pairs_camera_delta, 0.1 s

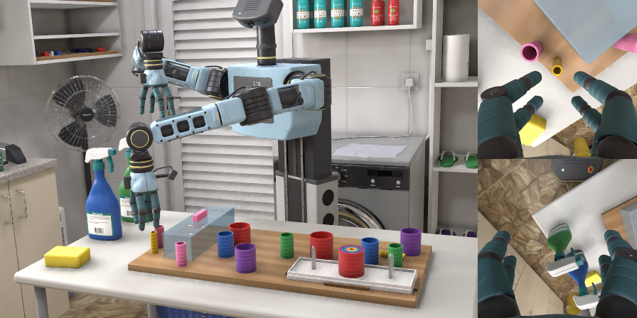R -261 -152 1936, 4 98 21, 61 14 -78, 112, tips 19 -66 131, 19 66 131, -19 66 131, -19 -66 131. L -239 159 1569, 4 98 21, 38 18 -91, 38, tips 19 28 132, 19 -27 131, -19 -27 131, -19 28 132. Base. Camera 1414, -4 -98 -21

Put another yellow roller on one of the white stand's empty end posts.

R: position x=+0 y=+0 z=+0 | L: position x=-2 y=+10 z=+3 rotation rx=-0.4 ry=-0.6 rz=-0.2 grip=+1 thumb thumb_x=+0 thumb_y=+1 thumb_z=+0 index index_x=+0 index_y=+0 index_z=+0 middle middle_x=+0 middle_y=+0 middle_z=+0 ring ring_x=+0 ring_y=+0 ring_z=+0
